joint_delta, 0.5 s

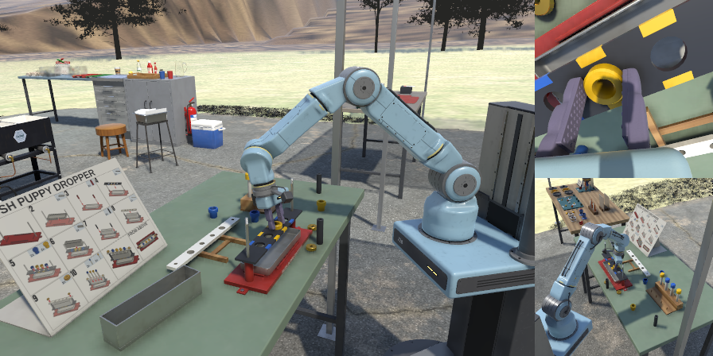R joints 6 42 3 88 -10 71 21, 601 -7 93, -16 19 -97, 77 64 0, 33. Torso joints 514. Camera 798 1012 596, -17 -93 -33, -98 19 -2

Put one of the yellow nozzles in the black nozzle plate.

R500501500501501498500511
